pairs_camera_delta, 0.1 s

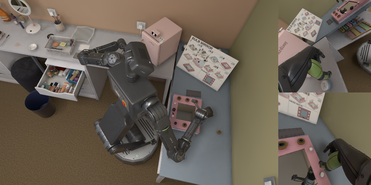R 474 156 1467, -4 35 93, 90 -40 19, 21, tips 15 22 124, 15 71 125, 6 43 73, -10 40 65, -21 39 59. L -29 -249 1636, 0 50 87, -99 -9 5, 37, tips 15 -12 124, 15 -82 125, 6 -44 74, -9 -41 66, -21 -39 60. Base. Camera 1441, 0 -49 -87

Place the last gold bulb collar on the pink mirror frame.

R: position x=+37 y=+38 z=-9 rotation rx=+1.5 ry=+1.5 rz=+3.7 grip=+5 thumb thumb_x=+0 thumb_y=-3 thumb_z=+0 index index_x=+0 index_y=+4 index_z=+0 middle middle_x=+0 middle_y=+0 middle_z=+1 ring ring_x=+0 ring_y=+0 ring_z=+2 little little_x=+0 little_y=-1 little_z=+1 | L: position x=+0 y=+0 z=+0 rotation rx=+0.0 ry=-0.1 rz=+0.0 thumb thumb_x=+0 thumb_y=+0 thumb_z=+0 middle middle_x=+0 middle_y=+0 middle_z=+0 ring ring_x=+0 ring_y=+0 ring_z=+0 little little_x=+0 little_y=+0 little_z=+0 | base forward=+0 left=+0 turn_left=+0.0
